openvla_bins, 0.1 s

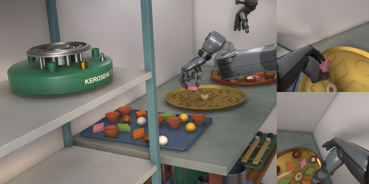R 537 -325 2088, 7 96 27, -18 -25 95, 96, tips 17 -13 122, 29 106 123, 6 107 125, -18 107 121. L 237 -33 1809, 7 96 28, 100 -7 1, 34, tips 16 -20 123, 26 -71 125, 6 -71 124, -13 -41 59. Base. Camera 568, -7 -96 -29

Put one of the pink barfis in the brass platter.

128 128 128 128 128 128 255 128 128 128 128 128 128 128 128 128 128 128 128 132 128 139 128 122 127 52 128 128 128 128 128 128 128 128 128 128 128 128 128 128 128
